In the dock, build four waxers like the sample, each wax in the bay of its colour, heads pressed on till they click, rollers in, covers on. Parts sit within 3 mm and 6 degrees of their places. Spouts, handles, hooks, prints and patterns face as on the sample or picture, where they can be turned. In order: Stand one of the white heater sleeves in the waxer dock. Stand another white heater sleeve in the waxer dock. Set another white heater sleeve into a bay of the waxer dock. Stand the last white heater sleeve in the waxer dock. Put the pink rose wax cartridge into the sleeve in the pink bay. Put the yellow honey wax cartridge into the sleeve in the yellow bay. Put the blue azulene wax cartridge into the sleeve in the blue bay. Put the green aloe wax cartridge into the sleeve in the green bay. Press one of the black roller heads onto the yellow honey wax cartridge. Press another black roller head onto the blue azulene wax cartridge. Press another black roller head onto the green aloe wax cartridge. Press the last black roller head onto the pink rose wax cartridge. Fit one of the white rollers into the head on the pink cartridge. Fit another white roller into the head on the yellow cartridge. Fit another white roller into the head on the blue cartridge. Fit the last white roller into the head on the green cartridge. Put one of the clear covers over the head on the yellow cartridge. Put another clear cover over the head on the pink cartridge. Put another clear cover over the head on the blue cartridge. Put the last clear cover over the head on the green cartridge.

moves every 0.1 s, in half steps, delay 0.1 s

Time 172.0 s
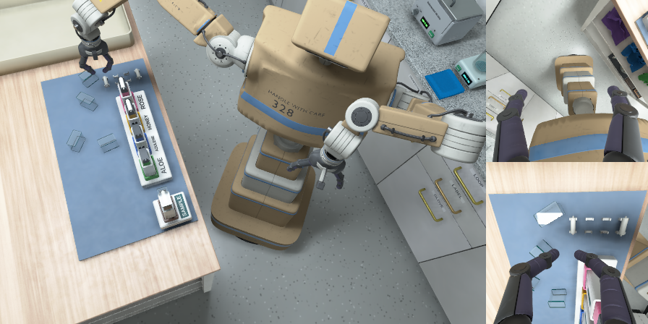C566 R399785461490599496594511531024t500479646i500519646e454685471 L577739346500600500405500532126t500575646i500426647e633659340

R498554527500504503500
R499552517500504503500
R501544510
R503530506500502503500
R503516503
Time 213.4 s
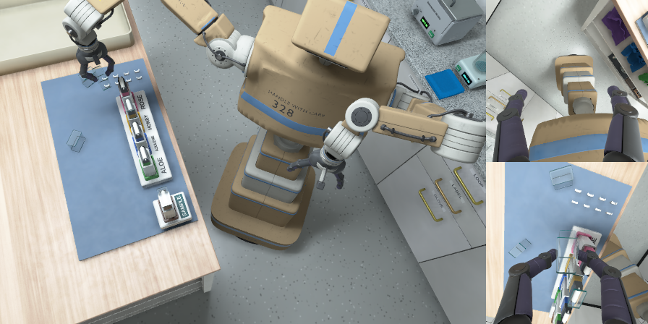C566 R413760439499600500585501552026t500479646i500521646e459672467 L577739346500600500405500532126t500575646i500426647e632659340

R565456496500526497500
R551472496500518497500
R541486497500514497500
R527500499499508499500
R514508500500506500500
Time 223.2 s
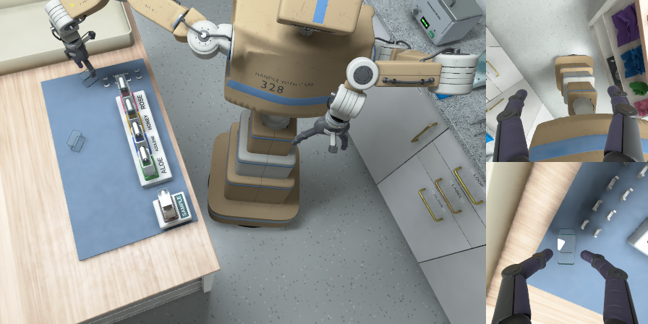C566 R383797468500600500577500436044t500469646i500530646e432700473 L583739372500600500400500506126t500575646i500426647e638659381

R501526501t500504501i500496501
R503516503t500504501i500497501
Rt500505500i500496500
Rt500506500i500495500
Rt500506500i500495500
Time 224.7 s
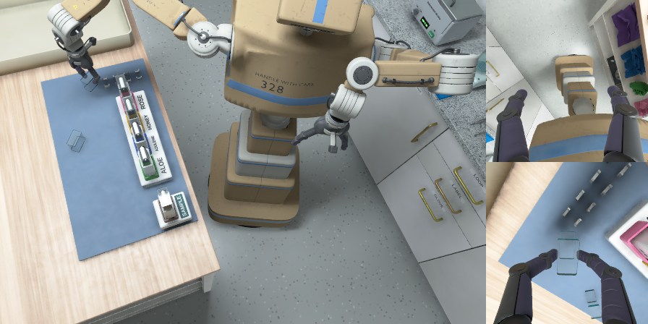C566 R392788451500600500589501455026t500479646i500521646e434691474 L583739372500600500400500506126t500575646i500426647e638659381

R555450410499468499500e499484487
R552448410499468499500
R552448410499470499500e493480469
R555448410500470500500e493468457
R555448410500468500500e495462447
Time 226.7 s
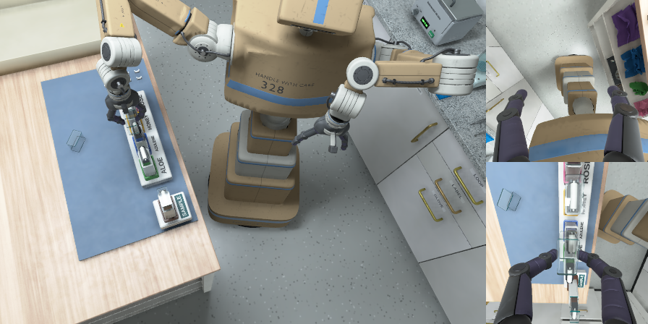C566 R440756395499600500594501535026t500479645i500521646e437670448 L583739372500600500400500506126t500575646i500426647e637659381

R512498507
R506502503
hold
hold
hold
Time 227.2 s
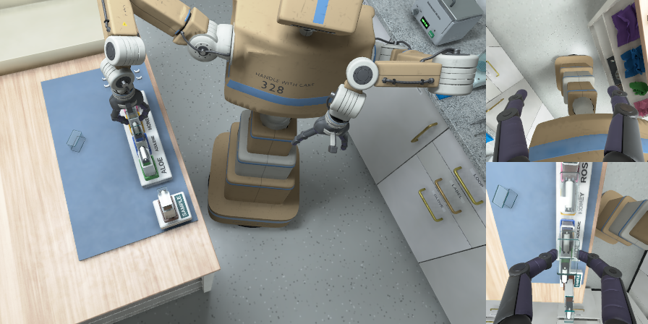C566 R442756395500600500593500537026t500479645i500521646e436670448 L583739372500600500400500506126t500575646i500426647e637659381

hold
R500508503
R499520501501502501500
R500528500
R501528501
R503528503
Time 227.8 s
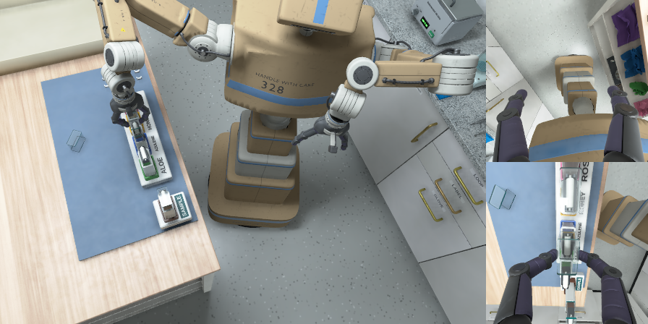C566 R441762395499600500593500536026t500480645i500521646e434673446 L583739372500600500400500506126t500575646i500426647e637659381

R503526503
R503528503
R503528503
R503524503
R503520503
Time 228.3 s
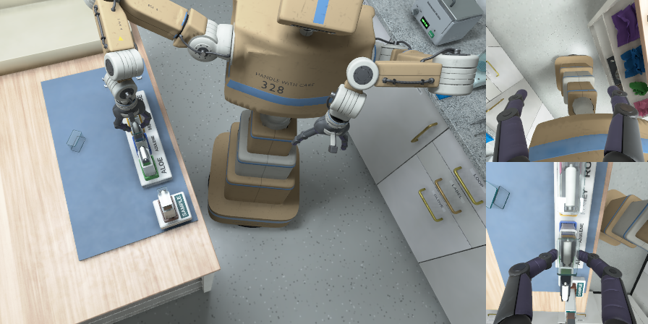C566 R441769395499600500593500536026t500480645i500522646e431677444 L583739372500600500400500506126t500575646i500426647e637659381

R501514501
R501508504
R501508504
hold
hold
R501504504t500506498i500490497
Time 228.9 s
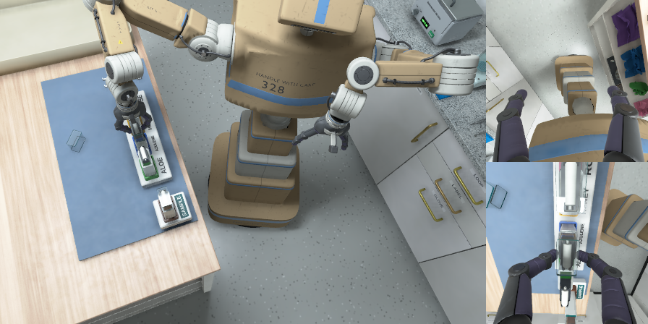C566 R441771395499600500593501536025t500480645i500521646e431678443 L583739372500600500400500506126t500575646i500426647e637659381

R501500504t500499500i500499500
R501498504t500498500i500502500
R501492501i500501500
R503482503t500497500i500503500
R503470503t500494500i500506500
R503456503499502501500t500494501i500506501
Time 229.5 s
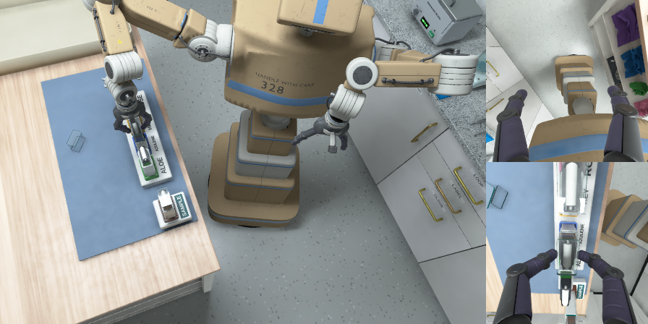C566 R441769395499600500593500536032t500476645i500524646e432677444 L582739372500600500400500506126t500575646i500426647e637659381

R499450501500504500500t500495501
R489456502500506500500
R479466504500508500500
R463484504500512500500
R450500503500514500500
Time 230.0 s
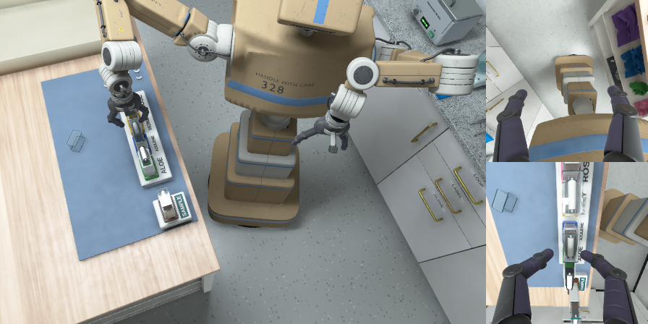C566 R438759396499600500595501531043t500470646i500530647e435672448 L583739372500600500400500506126t500575646i500426647e637659381

R435520504500518500500
R423534506500520500500
R415544506500522500500
R406550506499526501500
R402554507500528503500
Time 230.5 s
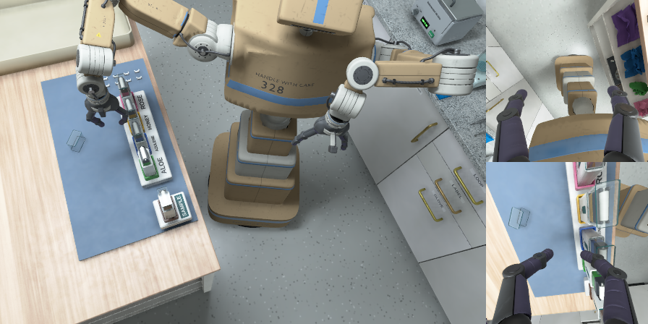C566 R418767396501600500599499513043t500470646i500530647e430679445 L583739372500600500400500506126t500575646i500426647e637659381

R402554507500526503500
R402554507500526503500
R409554506500526503500
R423552506500524503500
R438548507500520503500
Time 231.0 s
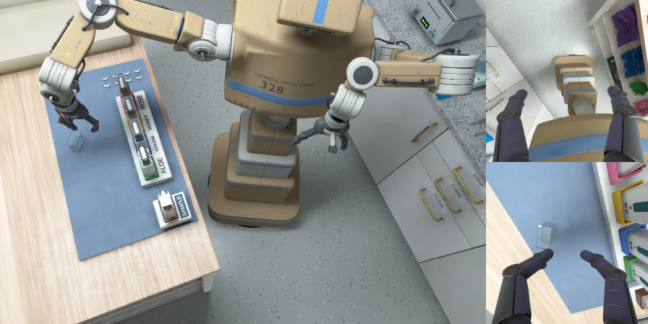C566 R395781398501600500600499492043t500470646i500530647e426689438 L583739372500600500400500506126t500575646i500426647e638659381

R453544506500516503500
R469538505500512503500
R484528501499508501500
R496516501499506501500
R501508504
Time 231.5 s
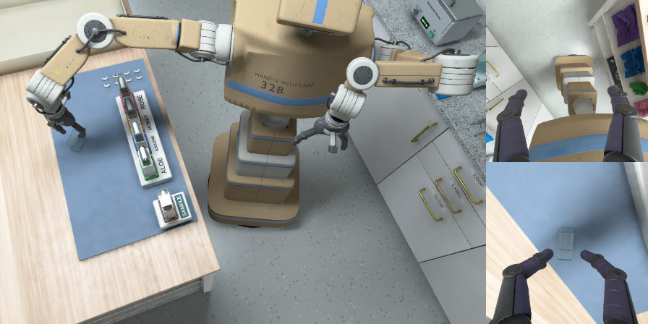C566 R383793399501600501598499478043t500470646i500530647e424699429 L583739372500600500400500506126t500575646i500426647e638659381

R503504503
R503502503499500501500
hold
hold
hold
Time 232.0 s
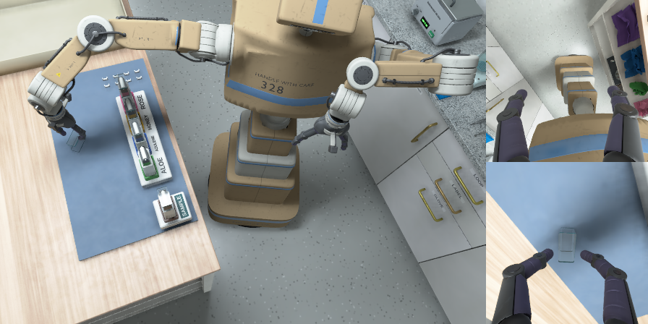C566 R383794399500600500597500477043t500470646i500530647e424700429 L583739372500600500400500506126t500575646i500426647e638659381

hold
R506494503
R507494504
hold
hold
hold
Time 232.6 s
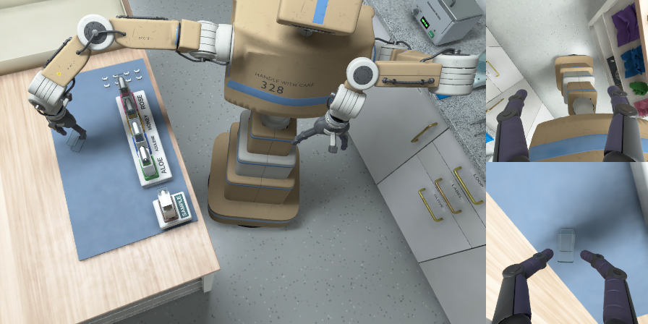C566 R383794399500600500597500477043t500470646i500530647e424700430 L583739372500600500400500506126t500575646i500426647e638659381

R503504503
R503516503t500501500i500499500
R503528503t500505499i500493499
R503532503t500505500i500495500
R504526504t500505500i500495500
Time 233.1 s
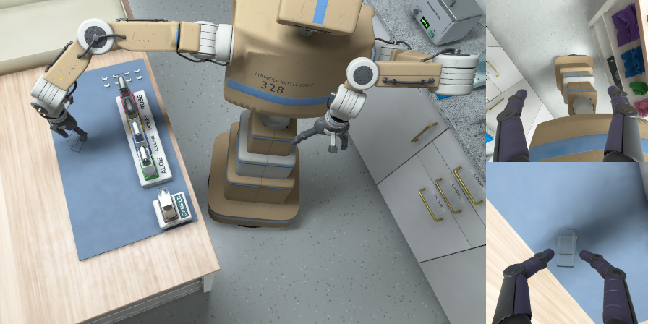C566 R383800399500600500597500477035t500474646i500525646e424703428 L583739372500600500400500506126t500575646i500426647e638659381

R504514504t500504500i500496500
R503504503t500505500i500495500
R503498503t500505500i500495500
Rt500501499i500497499
Rt500506498i500489497
R504494504t500511496i500483494
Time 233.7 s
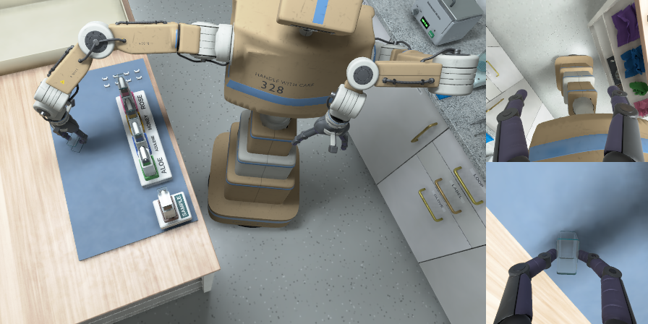C566 R383802399500600500597500477028t500478646i500522647e424704427 L583739372500600500400500506126t500575646i500426647e638659381

R506486503t500513496i500481493
R507474502500498500500t500514495i500481493
R516458493500494500500
R527446482500488500500
R546436468500484500500
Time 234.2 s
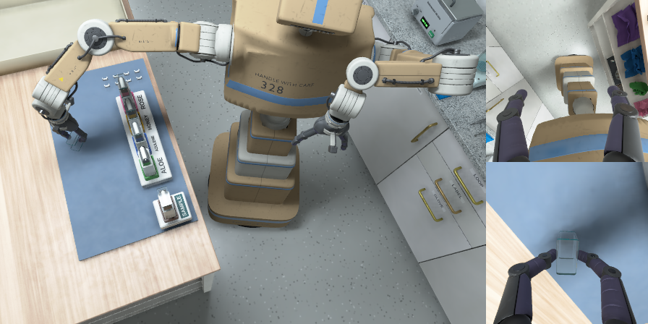C566 R385797397500600500598500480026t500479646i500521646e424700429 L583739372500600500400500506126t500575646i500426647e638659381

R559432458500482500500
R562434458500482500500
R561440462500482500500
R560444468500484500500
R563444468500484497500
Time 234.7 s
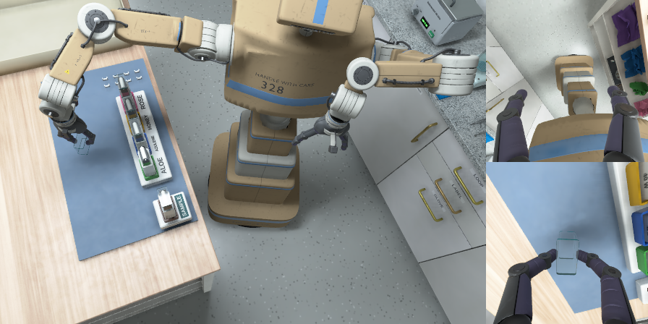C566 R398781386499600500600501496026t500479645i500521646e427688429 L583739372500600500400500506126t500575646i500426647e638659381

R567444472500482497500
R574444477501482499500
R578446481500482500500
R583446483499482499500
R588444486499480499500
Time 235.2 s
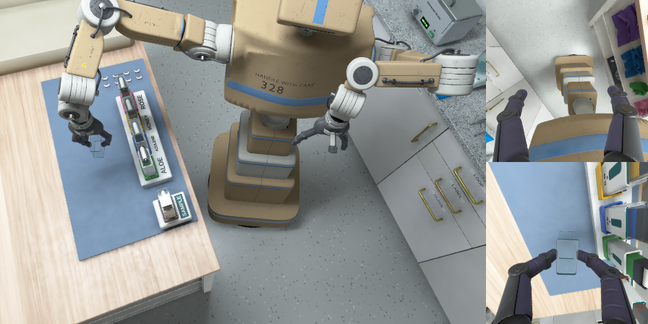C566 R417768379499600500599501512026t500479645i500521646e431679429 L583739372500600500400500506126t500575646i500426647e637659381

R592444490501480499500
R594448492501480499500
R589454493500482497500
R578462495500484497500
R567472495500486497500
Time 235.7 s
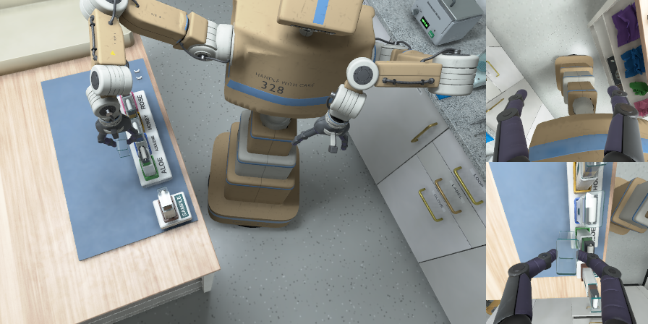C566 R439755375499600500596501529026t500479645i500521646e437670428 L583739372500600500400500506126t500575646i500426647e637659381

R554488496500488497500
R541500497500492497500
R524506499499496499500
R514508500499496499500
R507506502
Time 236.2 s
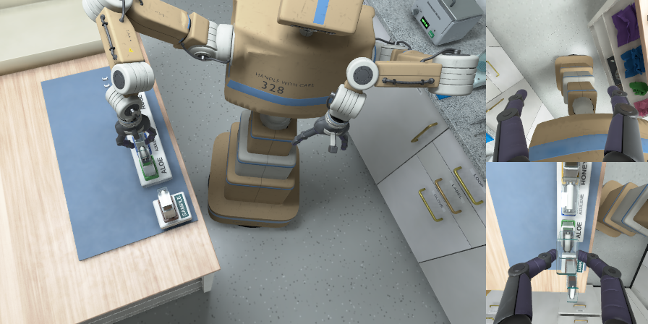C566 R449754374500600500593500536026t500479645i500521646e439668426 L583739372500600500400500506126t500575646i500426647e637659381

R503504503
hold
R503500503
hold
hold
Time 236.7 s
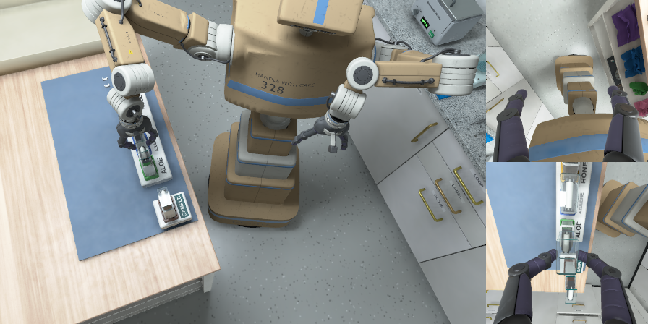C566 R450756374500600500593500537026t500479645i500521646e438669426 L583739372500600500400500506126t500575646i500426647e637659381

hold
hold
R501496501
hold
R500498503
hold
R501496501
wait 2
R503500503
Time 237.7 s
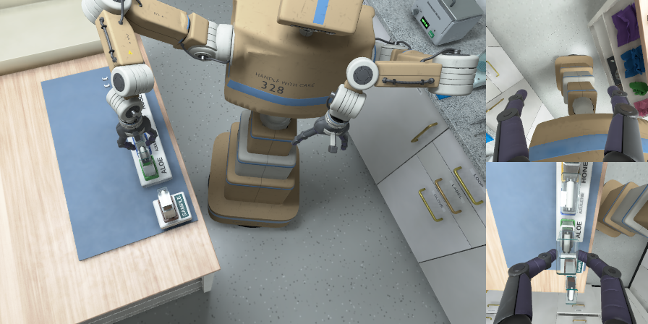C566 R449756374500600500593500537026t500479645i500521646e438669426 L583739372500600500400500506126t500575646i500426647e637659381

hold
hold
hold
R503508503501502501500
R503520503500504503500
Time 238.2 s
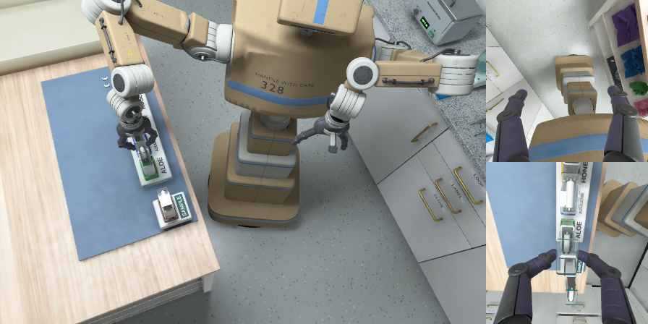C566 R449757374500600500593500536026t500479645i500521646e438669425 L583739372500600500400500506126t500575646i500426647e637659381

R503524503
R503526503
R503528503
R501530504
R501528504
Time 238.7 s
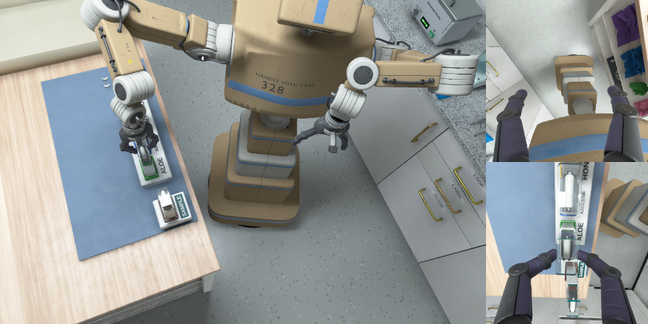C566 R449765374499600500594501535026t500479645i500521646e436673423 L583739372500600500400500506126t500575646i500426647e637659381

R503526503
R501524501
R501520501
R503512503
R501508504
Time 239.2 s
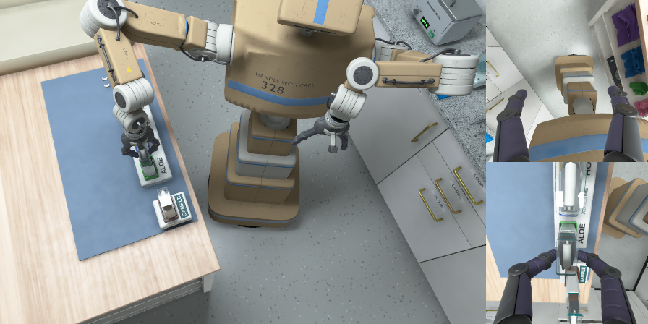C566 R449770374499600500594501535025t500479645i500520646e435675421 L583739372500600500400500506126t500575646i500426647e637659381

R501508504
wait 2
R501504504t500506498i500490497
R501500504t500500501i500499500
R501498504t500498500i500502500
R501494504t500499500i500501500
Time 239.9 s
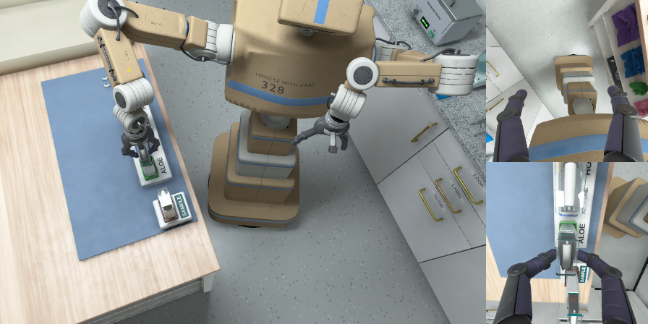C566 R449770374499600500594501535028t500477646i500522646e435675421 L583739372500600500400500506126t500575646i500426647e637659381

R503484503t500498499i500502500
R503474503t500493500i500507500
R504456502t500489500i500511500
R504442502t500491501i500510501
R503440503
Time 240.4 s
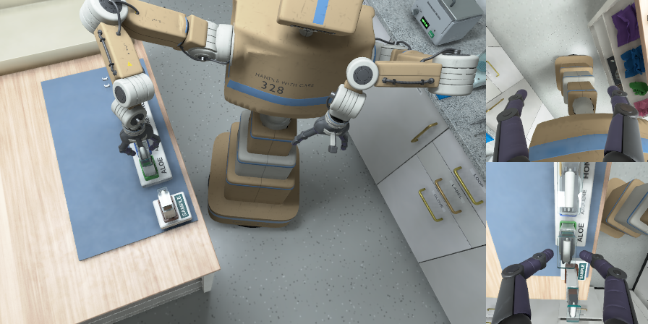C566 R449763374499600500594501535048t500467646i500532646e437672424 L583739372500600500400500506126t500575646i500426647e637659381

R503446503
R501458501
R501470501
R501482501
R503488503
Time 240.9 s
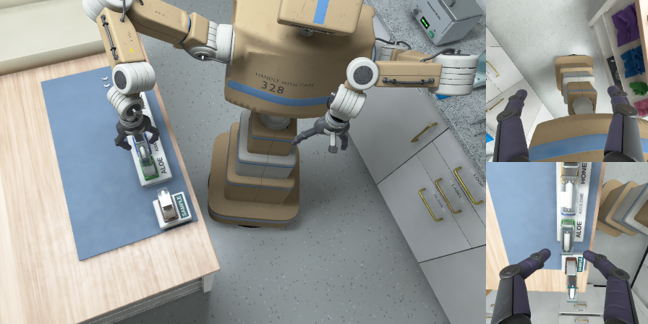C566 R449754374499600500594501535052t500465646i500534647e439668426 L583739372500600500400500506126t500575646i500426647e637659381

R503492503
hold
hold
hold
hold
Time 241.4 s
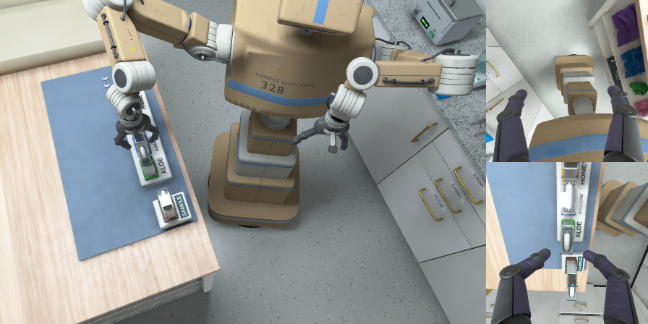C566 R449753374499600500594501535052t500465646i500534647e440667426 L583739372500600500400500506126t500575646i500426647e637659381

hold
hold
hold
hold
hold
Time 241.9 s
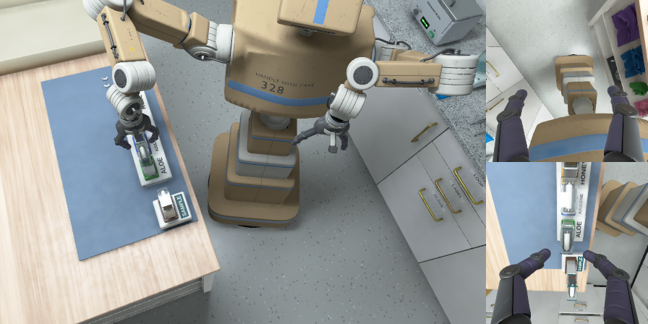C566 R449753374499600500594501535052t500465646i500534647e440667426 L583739372500600500400500506126t500575646i500426647e637659381

done
